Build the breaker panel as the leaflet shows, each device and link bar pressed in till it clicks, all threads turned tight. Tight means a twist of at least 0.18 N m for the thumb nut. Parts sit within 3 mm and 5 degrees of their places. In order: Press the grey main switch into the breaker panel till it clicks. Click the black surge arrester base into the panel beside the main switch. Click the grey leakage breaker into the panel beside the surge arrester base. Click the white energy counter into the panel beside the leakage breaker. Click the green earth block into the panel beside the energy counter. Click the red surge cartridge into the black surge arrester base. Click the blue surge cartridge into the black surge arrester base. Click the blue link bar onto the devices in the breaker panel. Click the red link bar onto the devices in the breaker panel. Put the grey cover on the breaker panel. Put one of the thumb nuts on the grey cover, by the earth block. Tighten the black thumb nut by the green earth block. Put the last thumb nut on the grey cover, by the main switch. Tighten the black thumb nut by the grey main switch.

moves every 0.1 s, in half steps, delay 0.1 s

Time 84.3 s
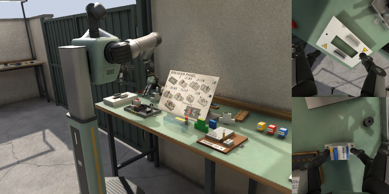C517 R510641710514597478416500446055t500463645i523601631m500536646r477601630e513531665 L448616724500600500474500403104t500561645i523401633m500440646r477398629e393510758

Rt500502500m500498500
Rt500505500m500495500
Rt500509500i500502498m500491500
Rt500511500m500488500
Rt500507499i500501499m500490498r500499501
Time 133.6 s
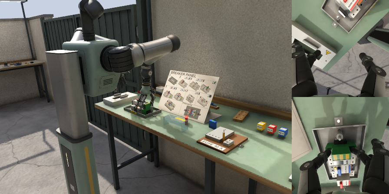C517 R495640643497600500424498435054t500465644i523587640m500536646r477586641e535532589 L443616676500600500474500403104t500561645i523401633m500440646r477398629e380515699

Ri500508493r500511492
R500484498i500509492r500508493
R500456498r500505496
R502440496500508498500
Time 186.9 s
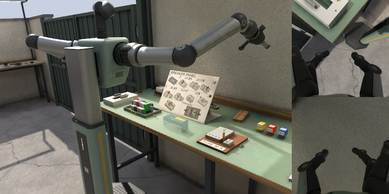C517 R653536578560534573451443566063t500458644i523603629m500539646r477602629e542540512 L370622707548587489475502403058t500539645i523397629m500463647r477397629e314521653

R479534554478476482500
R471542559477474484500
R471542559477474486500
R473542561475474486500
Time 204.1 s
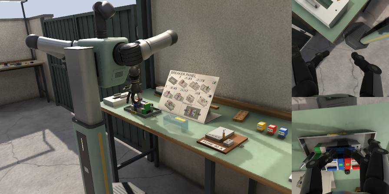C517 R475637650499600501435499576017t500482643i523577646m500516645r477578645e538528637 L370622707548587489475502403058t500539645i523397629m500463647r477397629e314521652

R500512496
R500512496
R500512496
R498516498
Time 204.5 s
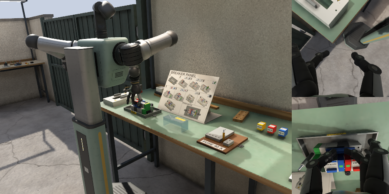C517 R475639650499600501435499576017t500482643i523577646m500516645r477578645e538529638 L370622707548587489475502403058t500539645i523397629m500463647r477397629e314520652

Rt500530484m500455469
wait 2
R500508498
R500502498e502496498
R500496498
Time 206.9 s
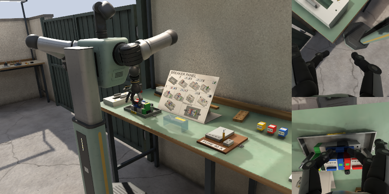C517 R475637651499600501435499576037t500471644i523592638m500526646r477594637e538527637 L370622707548587489475502403058t500539645i523397629m500463647r477397629e314521652

R502444502502498500500t500493500i500509493m500508500r500507494
R507420511506494497500t500490500m500511500r500505496
R514406525510490495500t500490500m500511500
R524410540513484493500e499424464
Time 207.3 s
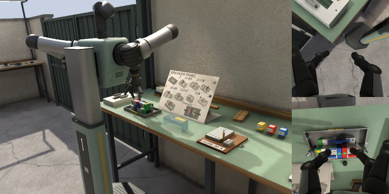C517 R476626652499600503433497575049t500466645i523602630m500533647r477601630e539519634 L370622707548587489475502403058t500539645i523397629m500463647r477397629e314521652

R529418556519480492500t500495500m500504500e498430460
R531424561521478490500
R533424561523476490500r500501499
R536422563523476490500
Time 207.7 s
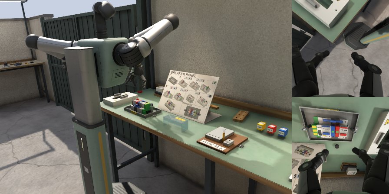C517 R482608664504599516423493564063t500459645i523602629m500540647r477602630e539504625 L370622707548587489475502403058t500539645i523397629m500463647r477397629e314521652

R535424561523476490500
R533424561523476490500
R534424563523476490500e506472459
R533426561523478490500r500502498
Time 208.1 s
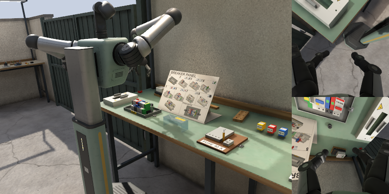C517 R490589680506593536411489545064t500459645i523602630m500540647r477601631e542497615 L370622707548587489475502403058t500539645i523397629m500463647r477397629e314521652

R533424561523478490500
R535424561523476490500
R535424561523476490500
R535426561523476490500e512498471
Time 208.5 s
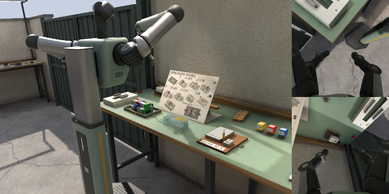C517 R498573695505585552404490526064t500459645i523602630m500540647r477601631e544494607 L370622707548587489475502403058t500539645i523397629m500463647r477397629e314521652

R534426563525476490500e512498473
R534426563525476490500e512504477
R534426563523476490500e513508483
R534440565519474492500e512514495
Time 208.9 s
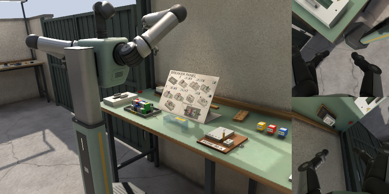C517 R505556710500574567400494507064t500459645i523602630m500540647r477601631e547494601 L370622707548587489475502403058t500539645i523397629m500463647r477397629e314521652

R530458572515470493500
R522504572506466495500
R512546569496464496500
R506570566490464499500
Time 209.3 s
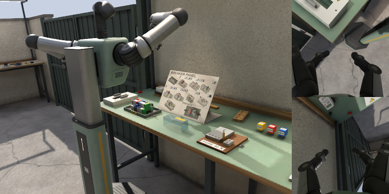C517 R510552725487570570401498483064t500458645i523602630m500540647r477601631e549498604 L370622707548587489475502403058t500539645i523397629m500463647r477397629e314521652

R502576564486466499500
R501576560486466499500
R501576560486466499500e452534591
R501578562486466499500
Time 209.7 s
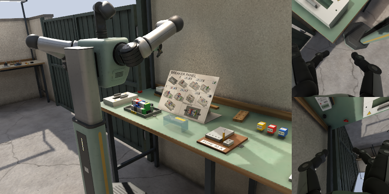C517 R510569740470577557409496458064t500458645i523602630m500540647r477601631e545507620 L370622707548587489475502403058t500539645i523397629m500463647r477397629e314521652

R505574560486466497500
R516568541488466495500
R528556518491466493500
R547542482497466490500
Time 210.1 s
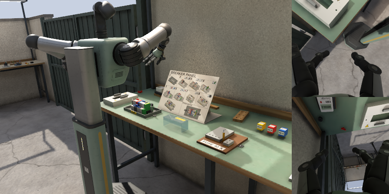C517 R511584750461583540421492439064t500458645i523602630m500540647r477601631e529517641 L370622707548587489475502403058t500539645i523397629m500463647r477397629e314521652

R560532451501466486500
R569526436501468486500
R568526434501466486500
R565526436501466484500
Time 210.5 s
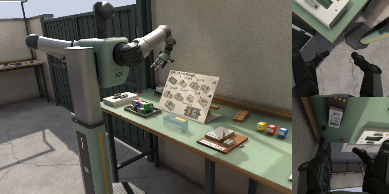C517 R525593741460587528442499419064t500458645i523602630m500540647r477601631e528520643 L370622707548587489475502403058t500539645i523397629m500463647r477397629e314520652

R563526438499466484500
R565528436499466484500
R566528434501466484500
R568526432501466484500e515504489
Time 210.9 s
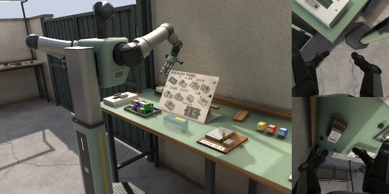C517 R540600728465592518465505406064t500458645i523602630m500540647r477601631e532517639 L370622707548587489475502403058t500539645i523397629m500463647r477397629e314521652

R568526432499466486500e513512493
R563528436499466486500e512512495
R565526436501466484500e513508491
R564526434501466484500e515508489
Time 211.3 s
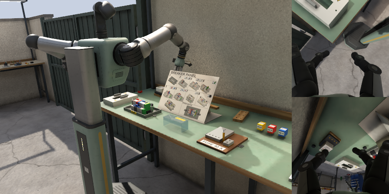C517 R555606714471595510491508401064t500458645i523602630m500540647r477601631e536518636 L370622707548587489475502403058t500539645i523397629m500463647r477397629e314521652

R564528432499464484500e517512488
R563528434499464484500e517514488
R564530434499466484500e521514484
R565528436501466484500e524512478
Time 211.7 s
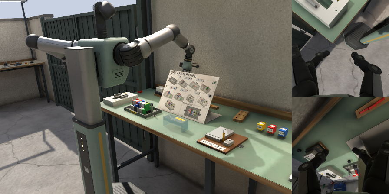C517 R569613701481598504518507402064t500458645i523602630m500540647r477601631e541520632 L370622707548587489475502403058t500539645i523397629m500463647r477397629e314520652

R566526434501464484500e528516473
R564526434501464484500e530520471
R563530434499466486500e531522467
R559538439499468486500e531526465
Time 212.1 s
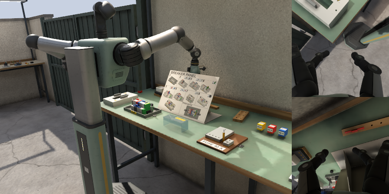C517 R582618689491600501540505409064t500458645i523602630m500540647r477601631e547522625 L370622707548587489475502403058t500539645i523397629m500463647r477397629e314521652

R552544447501472488500e529538469
R531544465499482492500e521544482
R513536483500492496500e510538495
R502522496
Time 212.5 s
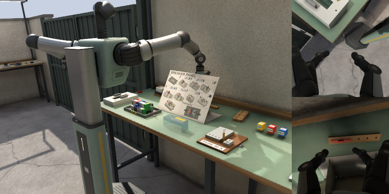C517 R593628678499600500558500419064t500458645i523602630m500540647r477601631e554530619 L370622707548587489475502403058t500539645i523397629m500463647r477397629e314521652

hold
R498498498
hold
hold
